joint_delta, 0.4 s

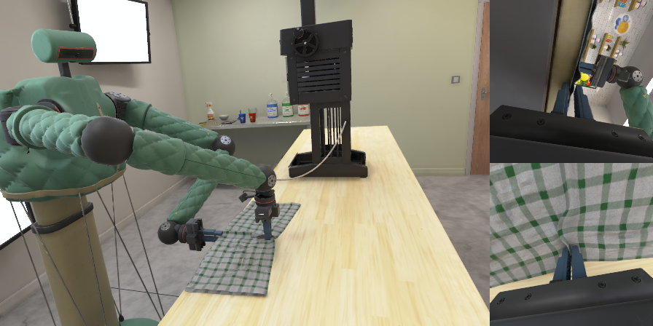R joints 89 28 -115 85 -89 64 -120, 851 -112 956, 0 0 -100, 4 100 0, 5. L joints 66 13 -121 106 -29 -103 26, 668 -105 943, 100 -4 0, 0 0 100, 12. Torso joints 861. Camera 1091 -1111 1499, -28 93 -26, 96 26 -10

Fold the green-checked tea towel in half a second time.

R500500500500500499500499 L486506514497486508487488
